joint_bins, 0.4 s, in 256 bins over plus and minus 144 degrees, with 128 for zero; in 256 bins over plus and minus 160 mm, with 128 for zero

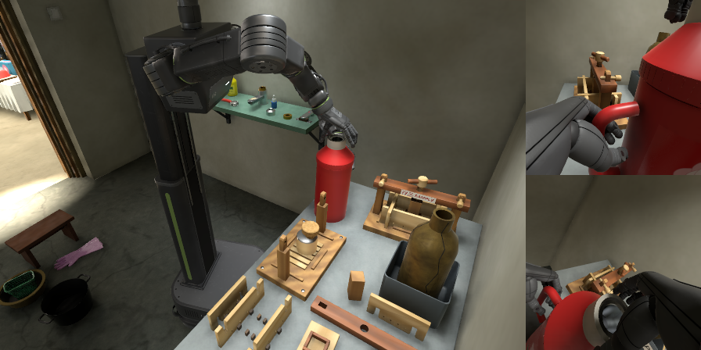R joints 110 18 -127 110 56 -58 105, 517 -31 300, -1 0 -100, 100 4 -1, 81, tips 13 -9 104, 18 87 105, 4 88 105, -11 88 102, -23 85 87. L joints 66 35 -111 78 22 8 110, 537 45 142, -18 -72 -67, -97 24 0, 12, tips 13 -27 104, 18 -51 106, 3 -52 105, -10 -52 102, -23 -54 92. Torso joints 870. Base. Camera 546 -929 769, -25 79 -56, 96 27 -5

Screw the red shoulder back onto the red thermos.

128 133 126 123 148 151 78 255 128 128 128 128 128 128 128 128 128 128 128 128 128 128 128 128 128 128 128 128 128 128 38 128 128 128 128 128 128 128 128 128 128 128 128 128 128 128 127 128 128 128
